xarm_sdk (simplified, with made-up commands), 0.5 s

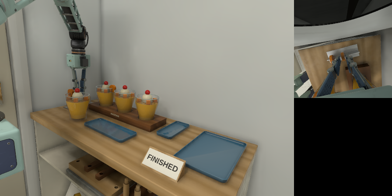R 522 386 77, 0 1 -100, 100 8 0, 22. Base. Camera -2 -445 298, 77 59 -25, 62 -78 6
arm.set_servo_cartesian([521.7, 385.6, 77.2, -179.9, -0.4, 94.7])
arm.set_gripper_position(135)
base.move(0.0, 0.0, 0.0)

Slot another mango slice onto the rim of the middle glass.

arm.set_servo_cartesian([521.2, 385.8, 65.0, -180.0, -0.4, 94.7])
